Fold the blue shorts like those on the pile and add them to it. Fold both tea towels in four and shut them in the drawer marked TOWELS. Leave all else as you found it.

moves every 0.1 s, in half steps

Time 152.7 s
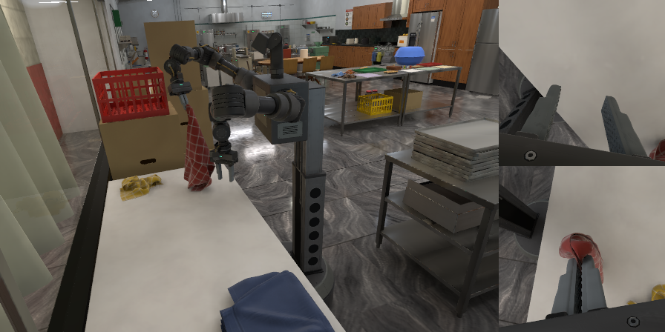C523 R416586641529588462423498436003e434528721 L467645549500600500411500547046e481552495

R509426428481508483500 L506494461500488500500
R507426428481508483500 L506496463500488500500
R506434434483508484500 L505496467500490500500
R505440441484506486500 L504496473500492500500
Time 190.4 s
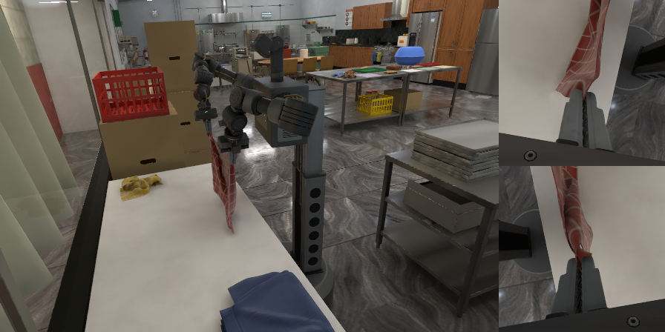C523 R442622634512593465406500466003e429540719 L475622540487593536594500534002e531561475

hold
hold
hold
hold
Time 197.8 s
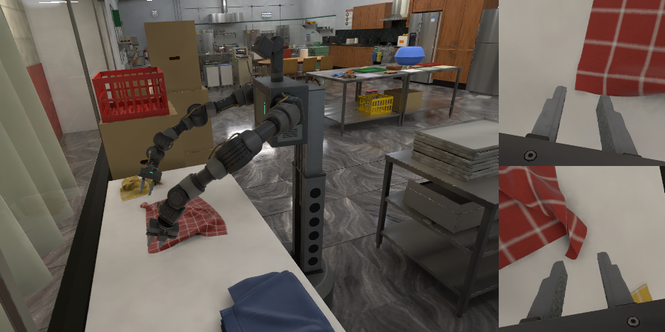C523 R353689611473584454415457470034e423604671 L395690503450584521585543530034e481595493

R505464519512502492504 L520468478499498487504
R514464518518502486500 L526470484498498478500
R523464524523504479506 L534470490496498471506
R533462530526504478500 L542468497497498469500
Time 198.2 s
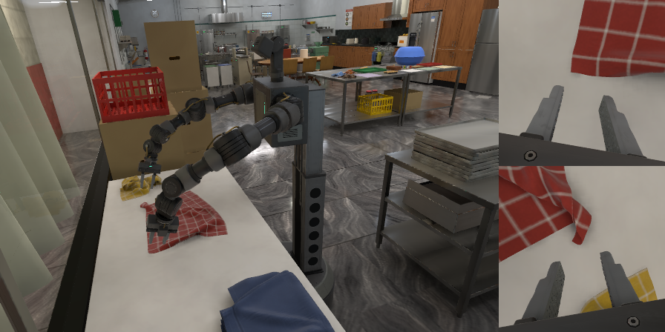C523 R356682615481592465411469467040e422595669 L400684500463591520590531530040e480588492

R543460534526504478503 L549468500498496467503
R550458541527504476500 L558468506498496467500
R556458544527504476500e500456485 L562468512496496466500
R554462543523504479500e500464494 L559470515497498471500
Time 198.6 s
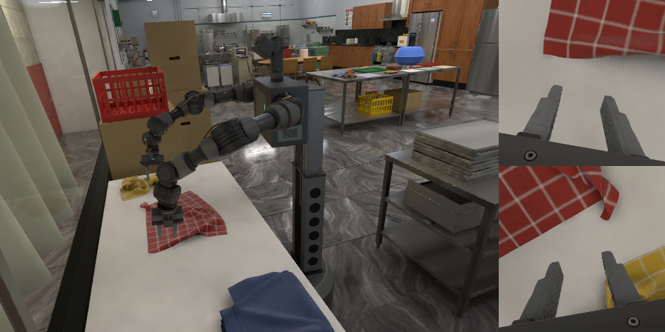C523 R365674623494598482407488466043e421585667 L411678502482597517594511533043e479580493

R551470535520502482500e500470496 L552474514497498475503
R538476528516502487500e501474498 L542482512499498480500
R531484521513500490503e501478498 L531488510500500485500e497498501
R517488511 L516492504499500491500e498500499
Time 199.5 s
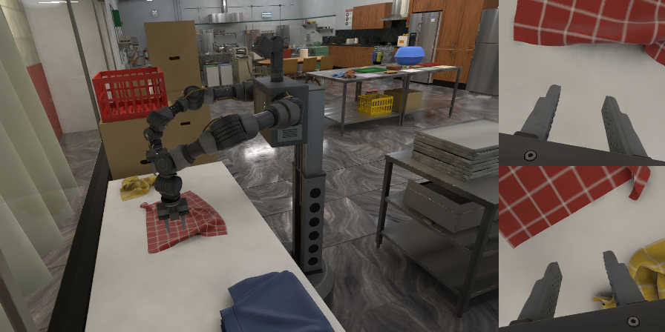C523 R372669628503600492406500467046e421579667 L419674504495599516594500533046e478576494

hold
B504500504
B516500513
B531501526
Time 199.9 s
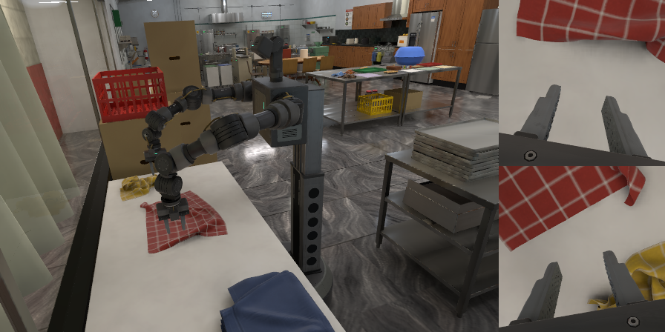C523 R370668624502600491406499465046e418579665 L419673501494599515594500535046e478576492

R493506495 L495506496 B541501534
R492508492 B541501534
B531501524
B516500513
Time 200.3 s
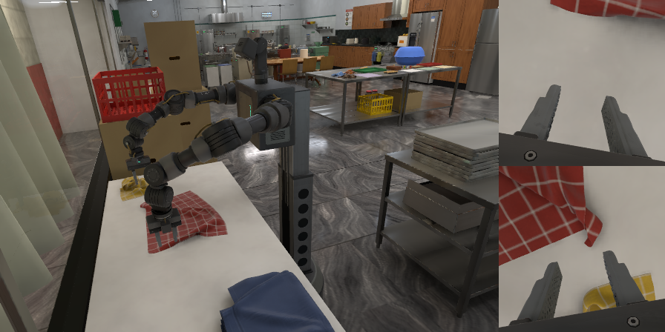C523 R354671604505600493410501457046e401579650 L414676485494599516590499543046e476576483

R511490510 L511488510
hold
hold
hold
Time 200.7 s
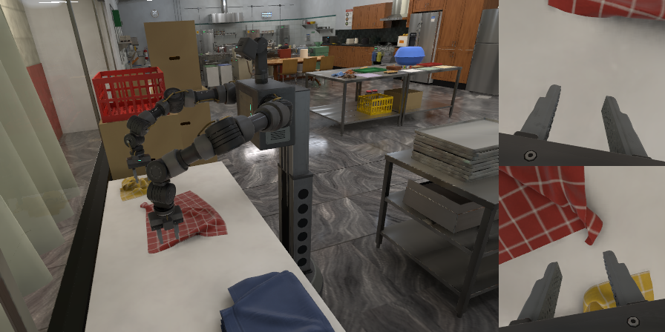C523 R357668606503600492410499457046e399577651 L417673488492599515590500543046e477575482

R499504497 L496506495
hold
hold
hold
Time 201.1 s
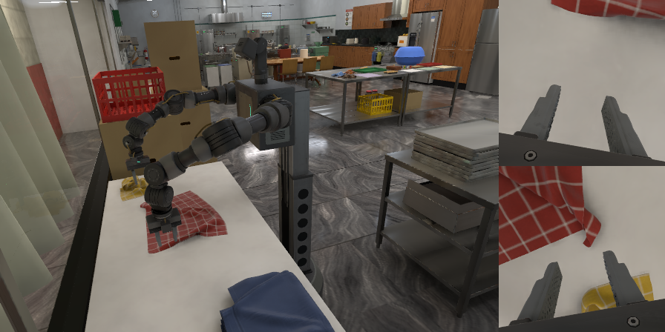C523 R355670605504600492410500457046e400579649 L414675486494599516590499543046e475576483

hold
hold
R514496503500496500500 L508490527496502498500
R522496505499492497500 L512482554493504496500
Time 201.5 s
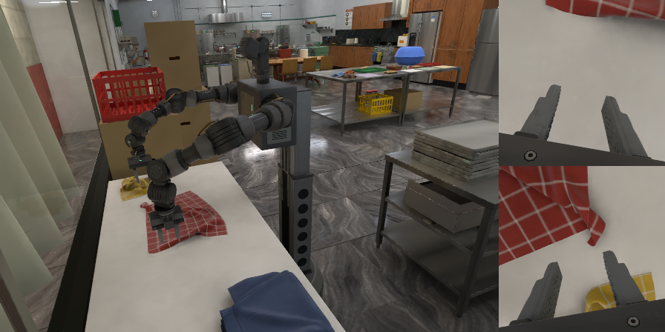C523 R358669606504600492411500455046e400578650 L417673490494599514591500542046e476575483

R532490508496488498500 L520472574490506497500
R537486510496488498500 L527468577490506497500
R540484510496488498500 L529466578490508497500
R537488506496490498497 L526470575491506495500
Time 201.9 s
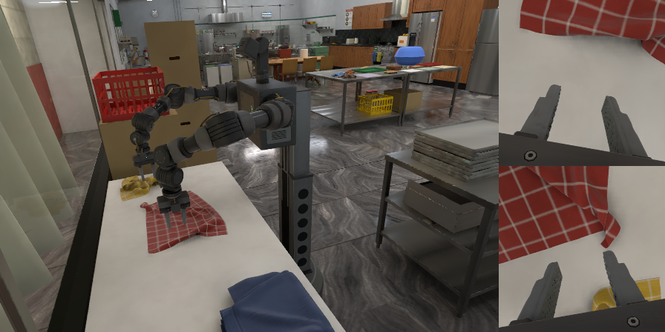C523 R365666607506599490414500448046e397574658 L421667505496600507592501538046e476570483

R536490505496490498497 L524474571491506495500
R533490506498490499500 L522476570491506495500
R530490507499490497500 L521474567493506496500
R528492508499490497500 L519476555495504497500
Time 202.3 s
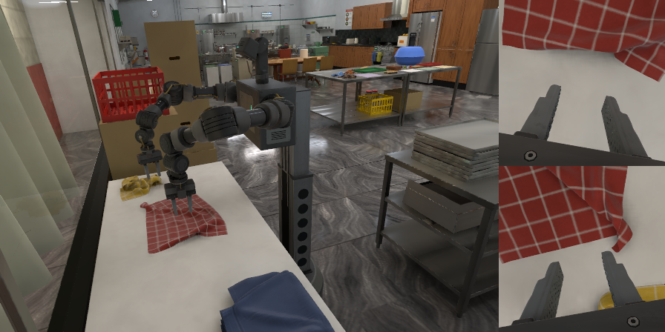C523 R371665608507599489418500443043e396571665 L426662518499600502594501535046e473566486

R522494505 L514484541496504498500
R514496503498496499500 L510488528496504498500
R507498499 L505494516
hold
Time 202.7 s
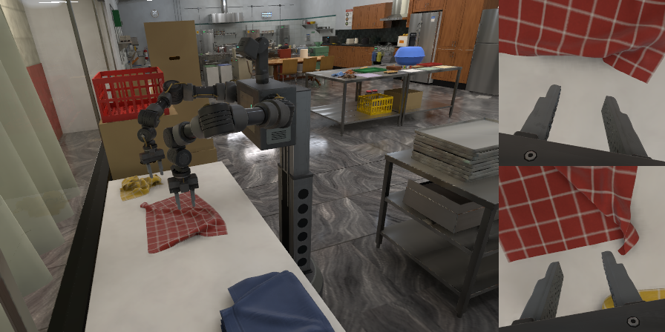C523 R373664609508599489419500441043e395570667 L427660523499600500594501533046e470564488

hold
hold
hold
hold
R499500502
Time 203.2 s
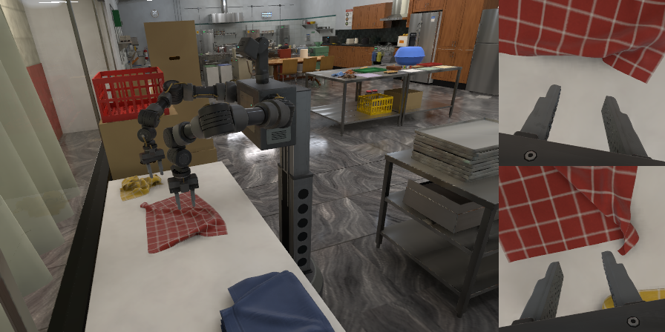C523 R373664609508599489419500441043e395570667 L427660523499600500594501533046e470564488

hold
R499500502
hold
hold
R500504500 L500504500
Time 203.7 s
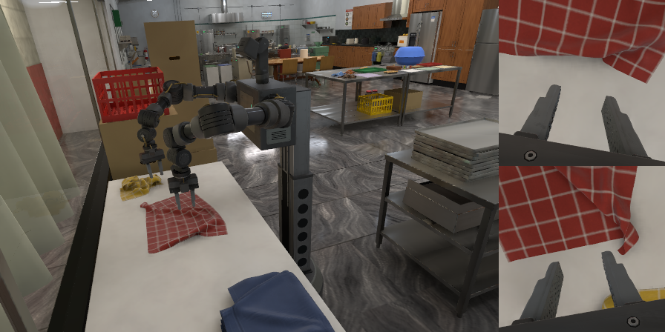C523 R373664609508599489419500441043e395570667 L427660523500600500594500533046e470564488

R500514500e501510498 L500514500e498508504
R502530501e501526498 L500530500e498524504
R502546501e500542500 L499544502e498542504
R500556500e500554500 L500556500e497556501
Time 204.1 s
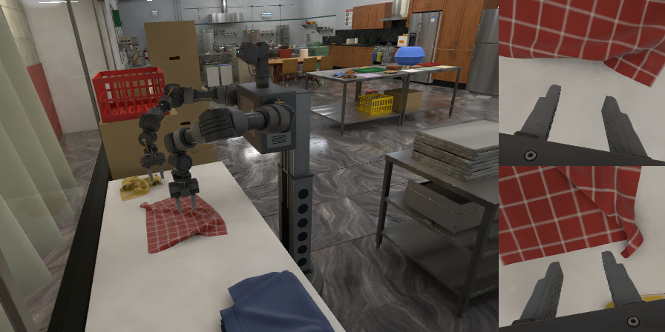C523 R373671609508599489419500441043e395575667 L427667523500600500594500533046e470568489

R499558502e498558499 L500560500e497556501
R500550500e500550500 L500550500e497548501
R500542500e500542500 L500542500e499542502
R500542500e501542498 L502542501e500544500
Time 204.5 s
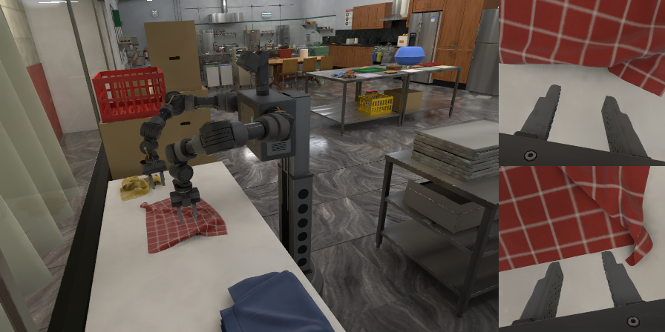C523 R373681609508599489419500441043e395585667 L427677523500600500594500533046e469578489

R502542501e500544500 L502542501e500544500
R500540500e500542500 L500540500e500542500
R500542500e500542500 L500540500e500542500
R499538502e500540500 L500538500e500540500
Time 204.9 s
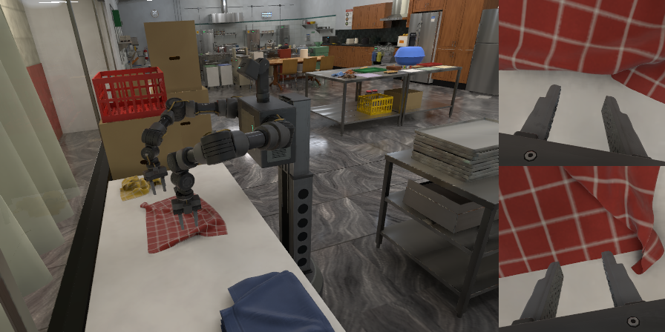C523 R373689609508599489419500441043e395593667 L427685523500600500594500533046e469587489

R502528501e502532501 L500528500e502532501
L500514500e502518501
hold
hold
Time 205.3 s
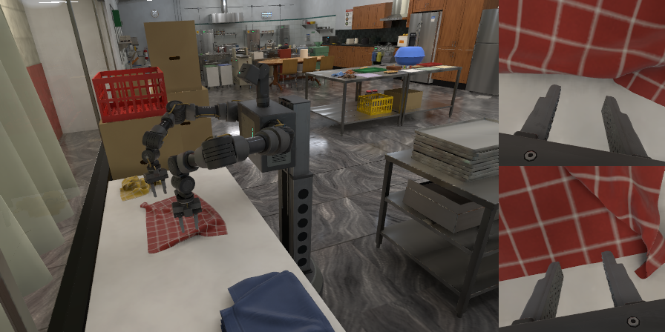C523 R373691609508599489419500441043e395597667 L427688523500600500594501533046e470591489

R500502500
hold
hold
R498512499
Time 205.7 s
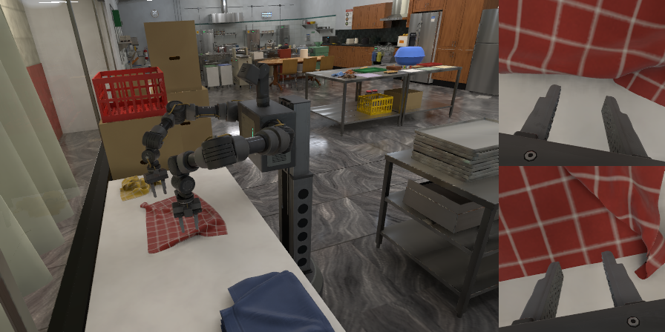C523 R373692609508599489419500441043e395597667 L427688523500600500594500533046e470591488

R493532496500498500500
R491544495
R493542496
R496530498
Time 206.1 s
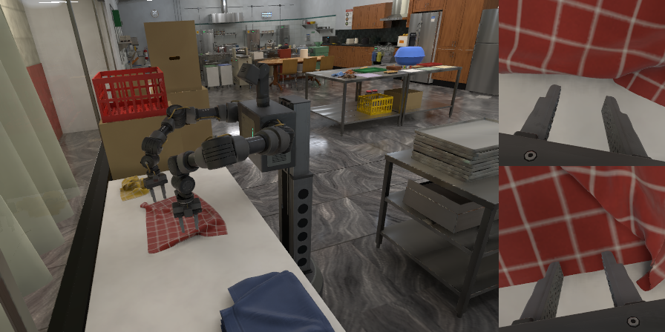C523 R372699608508599489420500440043e395602664 L427688523500600500594500533046e470591489

R500522500
R502514501
R500508500
R499506502
hold
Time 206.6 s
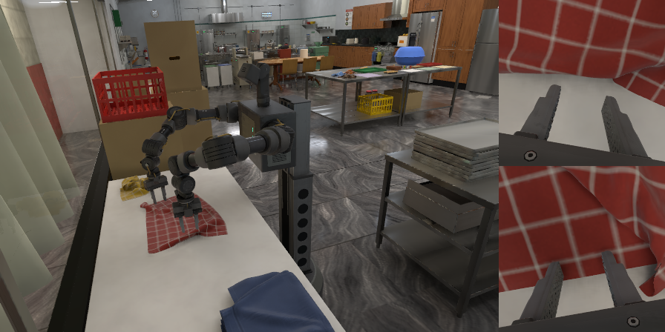C523 R372701608508599489420500440043e395604664 L427688523499600500594501533046e470591488

R499506502500500500492
hold
hold
hold
R502506501500500500492
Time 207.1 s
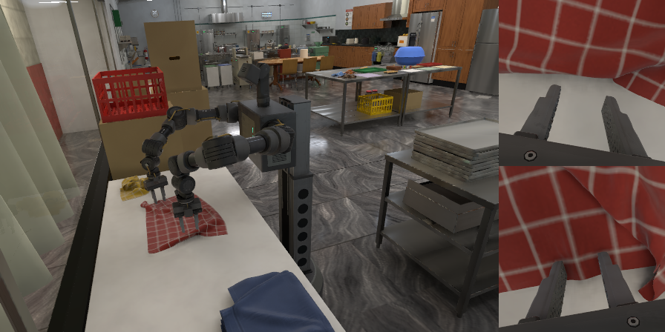C523 R372701608508599489420500440036e395604664 L427688523499600500594501533046e470591488

hold
hold
R500506500500500500492
hold
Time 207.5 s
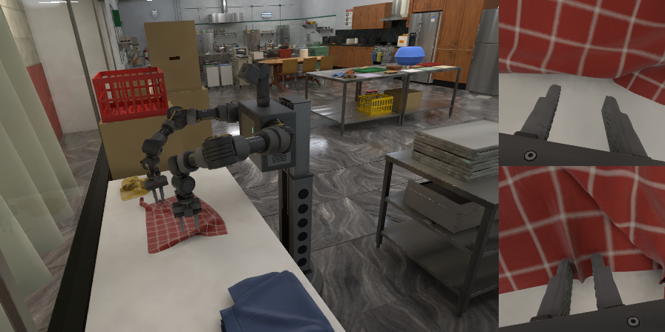C523 R372701608508599489420500440020e395604664 L427688523499600500594501533046e470591489

hold
R500506500501500498490
R500506500501500498490
R501506503500500500495
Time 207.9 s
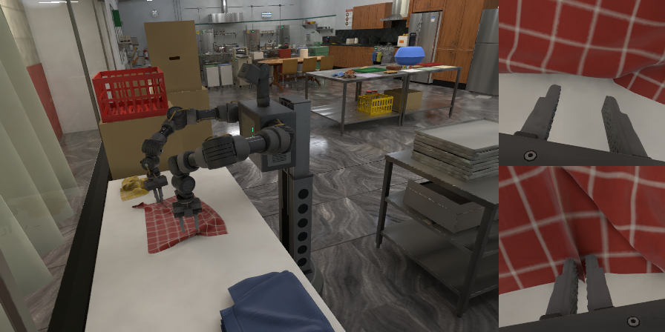C523 R372701608508599489420500440010e396604663 L427688523499600500594501533046e470591488

R501506503500500500495
R502506501500500500495
R500506500
hold
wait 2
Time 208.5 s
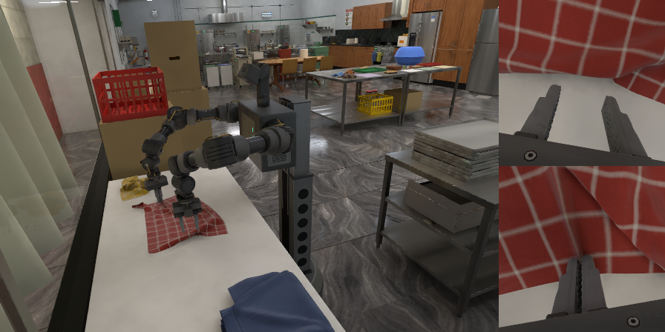C523 R372701608508599489420500440003e395604664 L427688523499600500594501533046e470591488

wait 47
R504496509 L496496503
R510488516 L495494504
R514482525 L493492505
R518482530 L495492506501498498500
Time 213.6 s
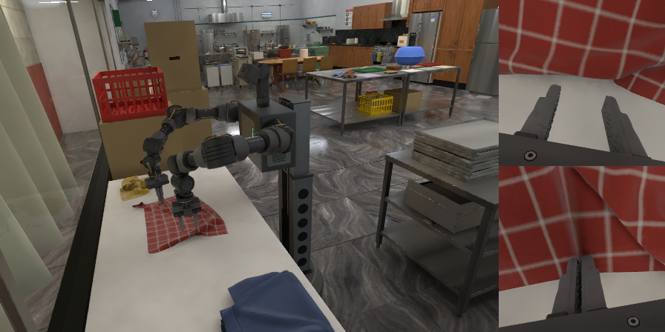C523 R373699611508599489420500440003e395603668 L427687523500600500594500533046e469590489

R521486533500504500500 L497494505
R524492535500508500500 L497498505
R525496542500514500500 L499500506
R529498549500518500500 L499500506
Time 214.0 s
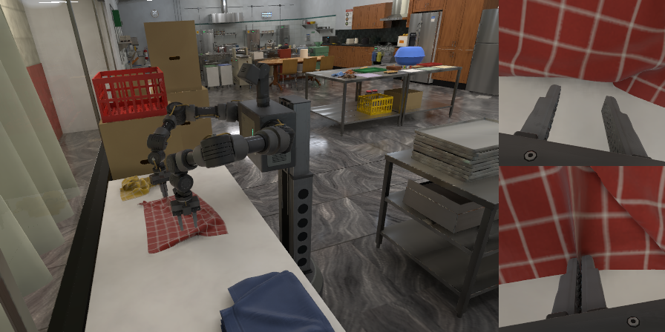C523 R378697618507599489417500444003e393601677 L426686524500600500594500534046e468590490

R533498553501518498500 L501500507
R536498557501518498500e499494563 L501500507
R537498558498518499500e501492571 L501500507
R535498559500518500500 L502500505
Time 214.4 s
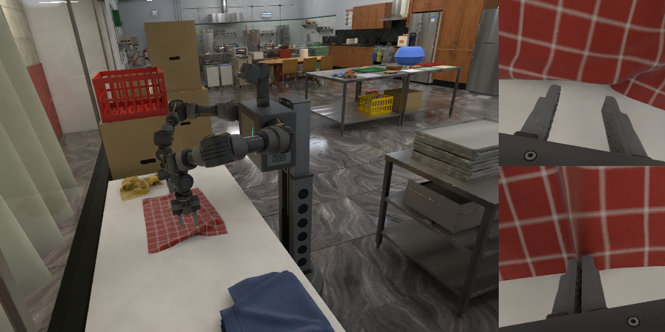C523 R384697629506599488411500455003e393600690 L426686525500600500594500534046e468590490

R534500561500518500500 L501500507
R531500557501518498500 L500498509
R531500557501516498500 L500500509
R529500556500516500500 L499500511
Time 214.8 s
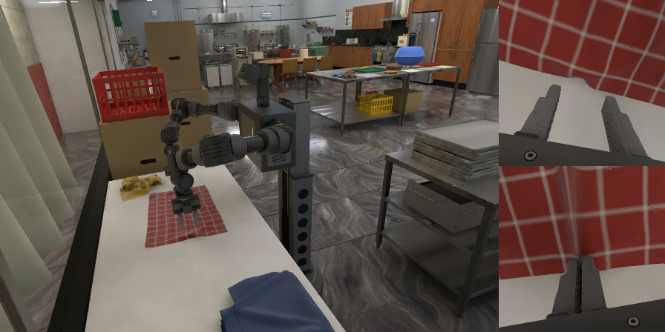C523 R390697640505599487406500466003e394600703 L426686527500600500594500534046e467590491

R529500556500514500500 L497500510
R528500555500514500500 L496500512
R524500549501512498500 L497500510
R519500541500512500500 L500500509
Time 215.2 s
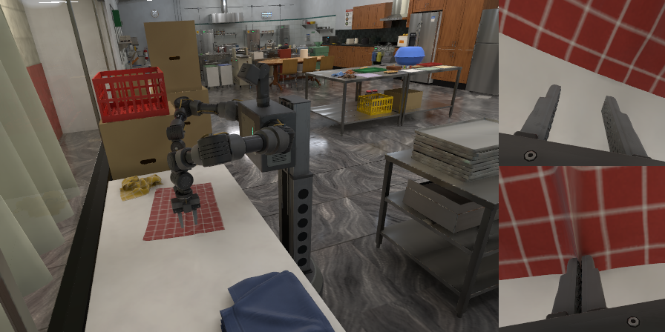C523 R396697651503599487403500475003e397600714 L425686529500600500594500534046e465590492

R516500531500508500500 L499500506
R510500523500506500500 L500500504
R507500513
hold
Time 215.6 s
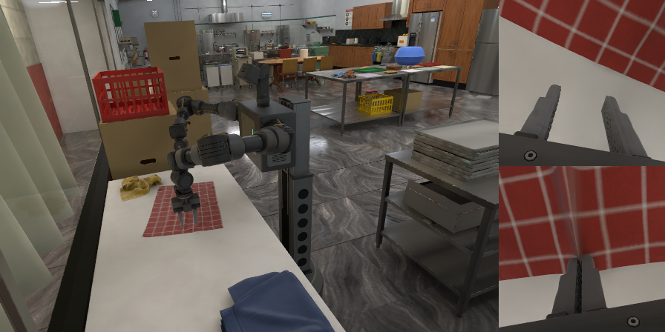C523 R398697655503599486402500480003e399601719 L425686530500600500594500534046e465590493

hold
R500500500
L500500500
hold
L498502504
L483516516500506500500
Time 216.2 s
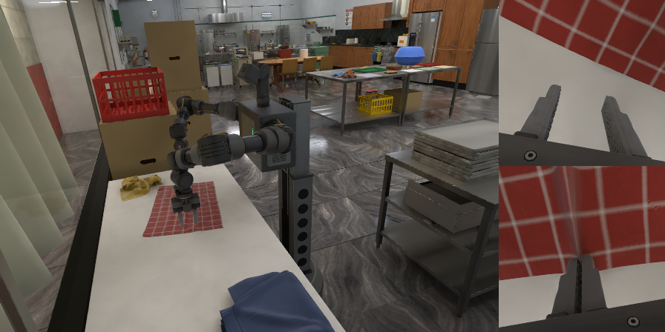C523 R398697655503599486402500479003e399601719 L425686530500600500594500534046e465590493

L465532532500514500500
L456542540500518500500
L457542539500518500500
L467536528499518502500
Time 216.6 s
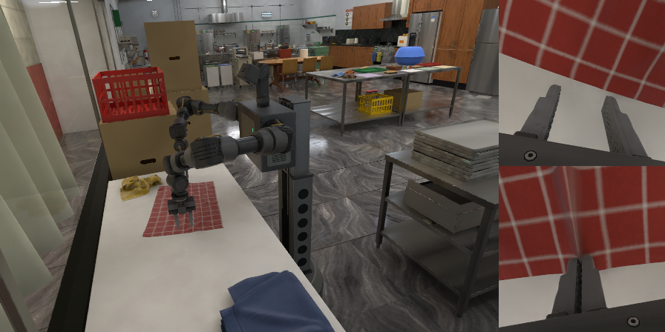C523 R398697655503599486402500479003e398601719 L418693537501600500597499524046e457595500

L478532520499518502500
L490526511499514502500
L495524504
L500520500
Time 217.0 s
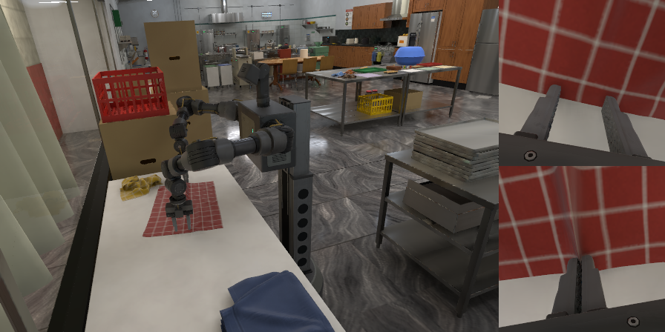C523 R398697655503599486402500479003e398601719 L415699539500600500599500515046e453599503

L500518500
L500512500
L500508500
L500504500500500500490
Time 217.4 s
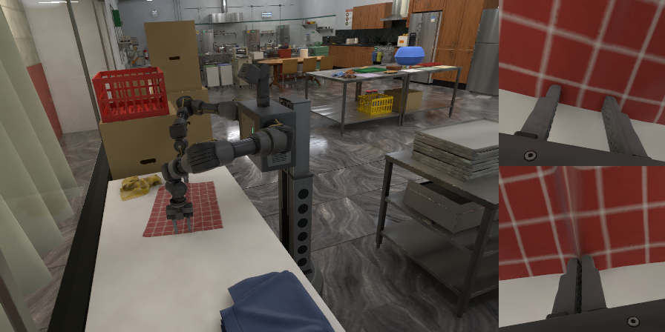C523 R398697655503599486402500479003e399601719 L415701539500600500599500515046e453600503

hold
hold
hold
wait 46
L500504500500500500492
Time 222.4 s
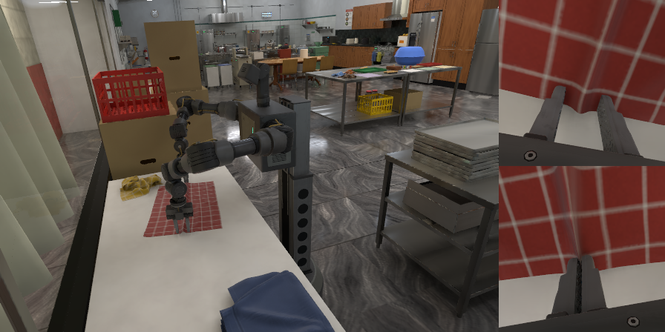C523 R398697655503599486402500479003e398601719 L415701539500600500599500515036e453600503

hold
hold
hold
L501504498500500500497
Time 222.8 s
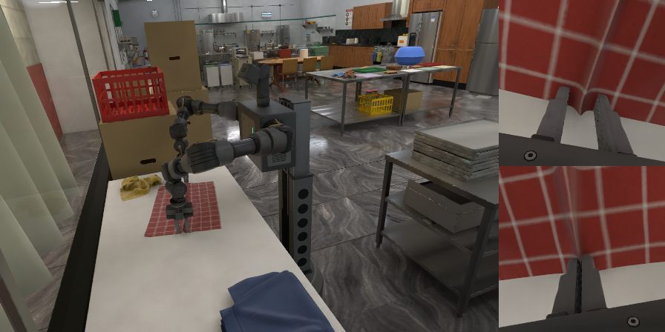C523 R398697655503599486402500479003e398601719 L415701539500600500599500515026e453600504

hold
L501504498500500500494
hold
L500504500501500498490
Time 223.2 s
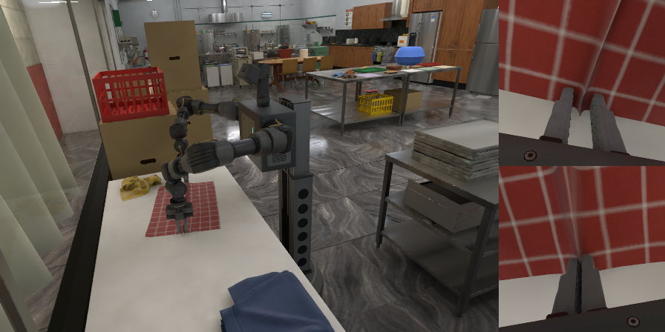C523 R398697655503599486402500479003e399601719 L415701539500600500599500515014e453600503

L500504500501500498490
L500504500500500500495
L503504499500500500495
hold
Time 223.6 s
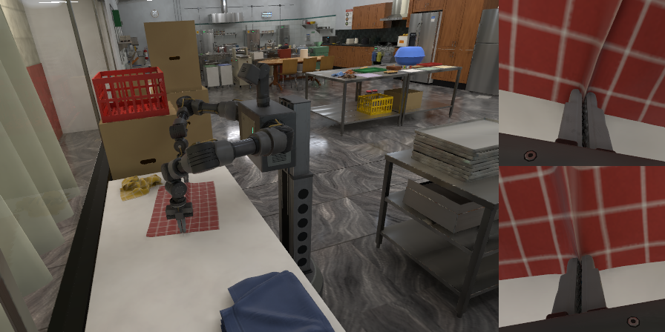C523 R398697655503599486402500479003e398601719 L415701539500600500599500515003e453600503

hold
L500504500
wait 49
R499488502500502500500 L503486499
R498476504 L504466500500498500500
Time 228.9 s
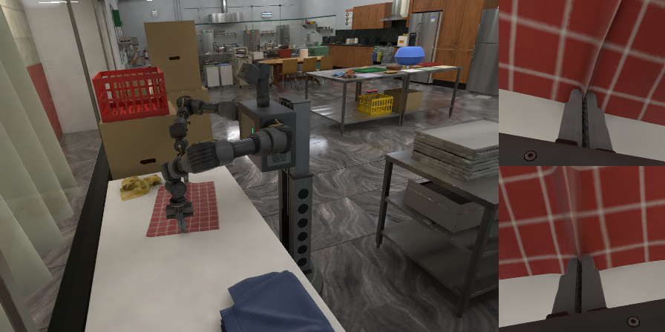C523 R398696656503599486402500480003e399601720 L415700539500600500599500515003e453600503

R498466504500504500500e505470507 L504450502
R500464504 L507446504
R500460504500504500500 L509446505e511454497
R500458504 L511446506500498500500e510458498
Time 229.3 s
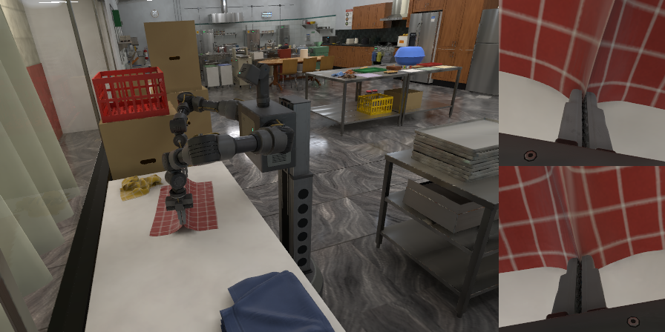C523 R398688656502599486402500482003e400595721 L416690540500600500599500516003e455593502

R500454504501502498500 L512444506501496498500e514458494
R503452506503498495500 L516440508505496496500
R506442510502496492500 L521436511508494493500
R510434512502494492500 L530432516511494492500
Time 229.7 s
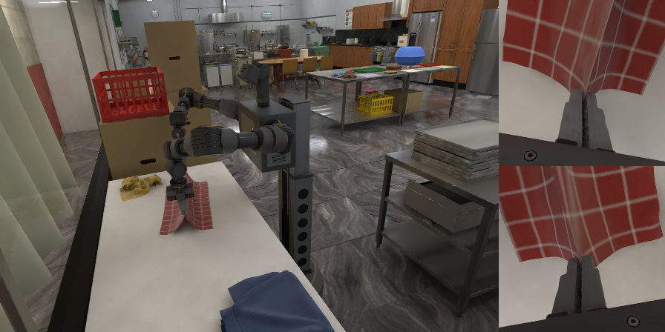C523 R398678658506599487402503481003e402589723 L420678542503600504598497519003e458585501

R514430516502494492500 L538430518511494492500
R518428518503494490500 L543428522513494493500
R520432517501494489500 L546434524511494492500
R520440517503494490500e518462516 L548444525511494492500
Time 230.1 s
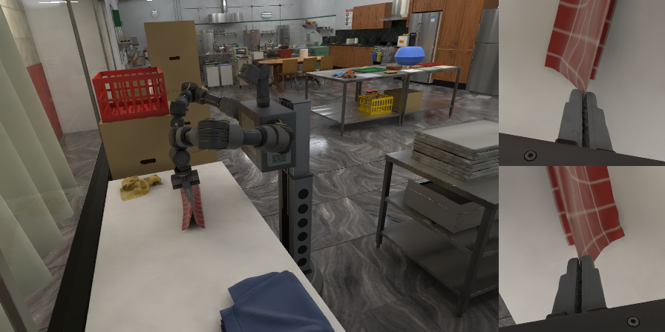C523 R402665661512599488403509477003e405581727 L428664546507599511597491523003e464579497

R522454518503494490500e517468511 L548456525511494492500
R523468517503494490500 L549468523512494490500
R527478518504496488500 L549478523512494490500
R528484519504496488500 L550484526509494491500
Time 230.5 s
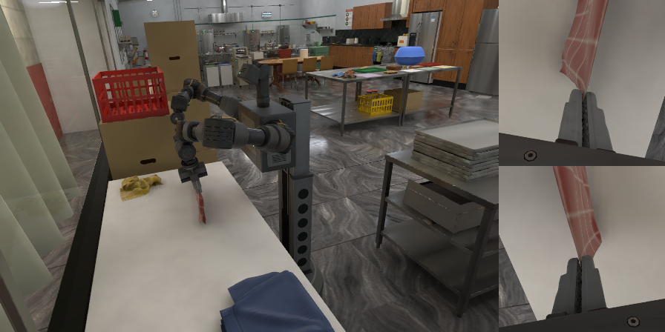C523 R407658665519598491405517474003e408577729 L438658551512597519595484526003e470576493

R532488521504496488500 L551488527509494491500
R535488520503496490500e512484511 L553488528509494491500e519498485
R537488524503496490500e517474511 L558488528510494489500
R540488523503494490500e516478513 L558488528509494491500
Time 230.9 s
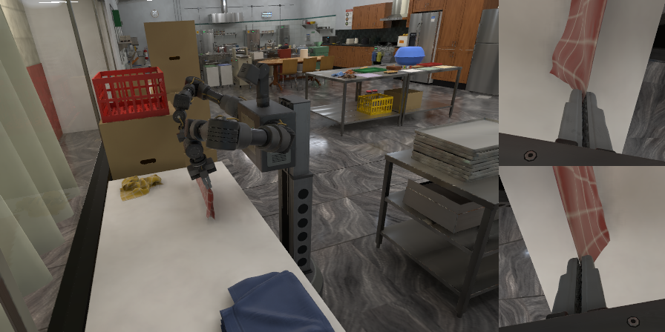C523 R413656669526596494407523472003e411574731 L448656556516595525593477529003e473576490

R542492527504494488500e514492516 L559492529509494491500
R542494527504496488500 L559492531509494491500
R541494526503496490500 L557494530509494491500
R538494522502496492500 L551494527508494493500
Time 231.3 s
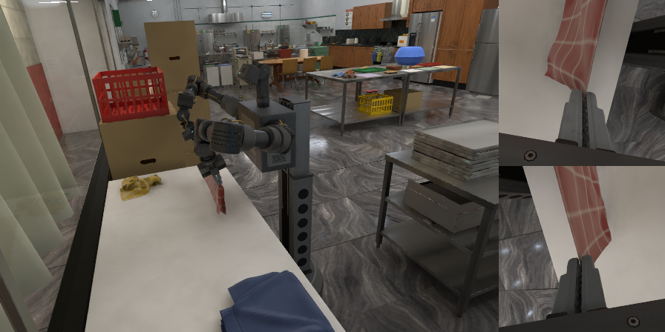C523 R421655674533594496410530469003e413573735 L459655562520593531590470531003e477578487

R535498519504496493500 L544498523507496495500
R528498515503498495500 L535498519505498494500
R521500511503498495500 L527500514505498496500
R515500510 L520500510
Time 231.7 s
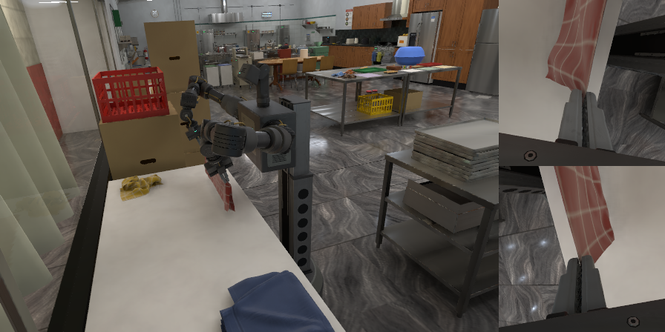C523 R427655677536593498411534468003e415574737 L466654566522591535589466532003e478579486

hold
R504498502 L504498502501500498500
hold
hold
